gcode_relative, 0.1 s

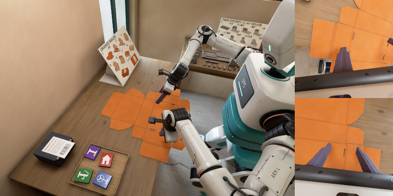R 505 -106 856, 34 -9 -93, -3 -100 9, 83. L 435 171 876, 17 -29 -94, 33 -88 33, 0. Base. Camera 433 607 1547, 15 -69 -71, -96 -26 6

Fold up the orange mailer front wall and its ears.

T1 G91 G1 X-3.8 Y20.0 Z-3.5 A0.7 B1.3 C-0.1 S113.3
T2 G91 G1 X-20.8 Y-8.1 Z-0.2 A-6.1 B4.0 C2.9 S0.0
